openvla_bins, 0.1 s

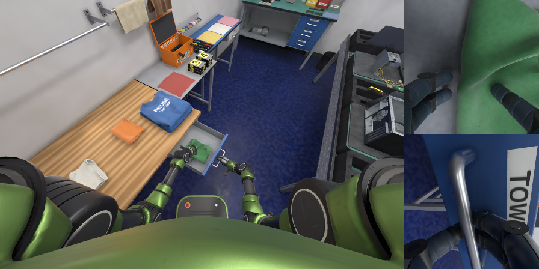R 125 177 1003, -71 -39 58, -23 -65 -72, 0, tips 0 -5 141, 12 -5 142, -12 -3 143. L -66 156 1018, 8 37 92, 51 -81 28, 44, tips 0 31 146, 12 -30 147, -12 -30 147. Base. Head 0 60. Camera 1681, 0 -50 -87

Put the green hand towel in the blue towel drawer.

128 128 128 128 128 128 0 128 128 128 128 128 128 128 128 128 129 127 129 128 128 128 72 128 130 130 128 126 129 128 126 129 128 128 128 128 128
